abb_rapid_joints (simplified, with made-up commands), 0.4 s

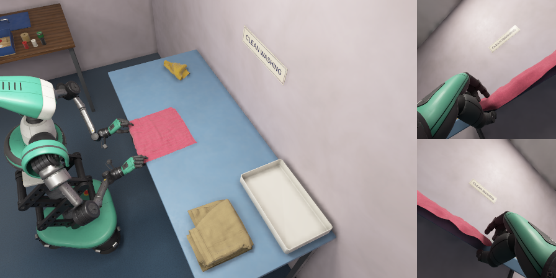R joints 34 52 -79 110 -76 -74 119, 500 -154 796, 91 1 -42, 42 0 91, 24, tips 15 20 125, 15 74 125, 6 44 75, -10 40 66, -22 40 59. L joints 60 47 -110 109 -62 -89 121, 502 136 796, 90 1 -43, -43 0 -90, 20, tips 15 -19 124, 16 -65 124, 6 -44 73, -10 -40 65, -21 -39 59. Torso joints 206. Base. Camera 359 -1272 2320, 28 57 -77, 91 -42 2
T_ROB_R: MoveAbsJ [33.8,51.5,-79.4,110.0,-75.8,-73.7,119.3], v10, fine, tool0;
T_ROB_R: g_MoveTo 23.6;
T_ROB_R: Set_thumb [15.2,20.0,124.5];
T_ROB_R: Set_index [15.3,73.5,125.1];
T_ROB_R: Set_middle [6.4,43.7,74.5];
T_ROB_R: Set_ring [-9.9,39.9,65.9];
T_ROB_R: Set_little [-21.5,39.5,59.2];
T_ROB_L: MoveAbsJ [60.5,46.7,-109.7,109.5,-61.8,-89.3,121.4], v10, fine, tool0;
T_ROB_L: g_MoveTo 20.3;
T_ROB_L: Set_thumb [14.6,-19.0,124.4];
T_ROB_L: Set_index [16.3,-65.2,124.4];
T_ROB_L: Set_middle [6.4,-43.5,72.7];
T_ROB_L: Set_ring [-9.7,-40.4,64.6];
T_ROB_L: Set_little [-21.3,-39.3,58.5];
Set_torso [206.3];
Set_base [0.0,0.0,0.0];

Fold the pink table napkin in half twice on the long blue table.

T_ROB_R: MoveAbsJ [33.9,51.2,-79.3,109.5,-75.8,-73.5,119.4], v10, fine, tool0;
T_ROB_R: g_MoveTo 0.0;
T_ROB_R: Set_thumb [17.3,47.0,117.2];
T_ROB_R: Set_index [18.4,48.1,118.0];
T_ROB_R: Set_middle [6.4,43.7,71.5];
T_ROB_R: Set_ring [-9.9,39.9,62.9];
T_ROB_R: Set_little [-20.5,39.5,56.2];
T_ROB_L: MoveAbsJ [60.2,46.6,-109.4,109.1,-61.7,-89.0,121.6], v10, fine, tool0;
T_ROB_L: g_MoveTo 0.0;
T_ROB_L: Set_thumb [16.9,-48.0,117.4];
T_ROB_L: Set_index [17.9,-47.3,118.8];
T_ROB_L: Set_middle [6.4,-43.5,68.7];
T_ROB_L: Set_ring [-9.6,-40.4,60.3];
T_ROB_L: Set_little [-20.7,-39.3,54.8];
Set_base [-0.1,0.0,0.0];
